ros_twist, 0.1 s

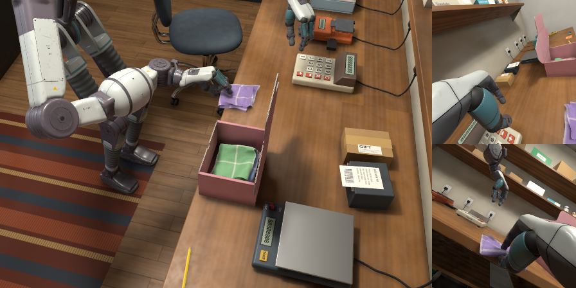R 564 7 764, 69 20 -70, 69 13 71, 5, tips 22 39 153, 24 75 155, 8 54 93. L 766 166 940, 10 -21 -97, -82 54 -20, 17, tips 21 -32 153, 23 -84 155, 9 -54 93. Base. Camera 1005 -1024 1743, -28 60 -75, 91 42 0

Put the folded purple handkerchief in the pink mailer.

right_twist: {linear: {x: 0.010, y: -0.006, z: 0.030}, angular: {x: 0.00, y: 0.00, z: 0.00}}
right_gripper: {position: 0.000}
right_thumb: {thumb_x: 0.000, thumb_y: 0.022, thumb_z: 0.000}
right_index: {index_x: -0.007, index_y: -0.014, index_z: 0.000}
right_middle: {middle_x: 0.000, middle_y: 0.000, middle_z: 0.000}
left_twist: {linear: {x: 0.000, y: 0.000, z: 0.000}, angular: {x: 0.00, y: 0.00, z: 0.00}}
left_gripper: {position: 0.017}
left_thumb: {thumb_x: 0.000, thumb_y: 0.000, thumb_z: 0.000}
left_index: {index_x: 0.000, index_y: 0.000, index_z: 0.000}
left_middle: {middle_x: 0.000, middle_y: 0.000, middle_z: 0.000}
cmd_vel: {linear: {x: 0.000, y: 0.000}, angular: {z: 0.00}}
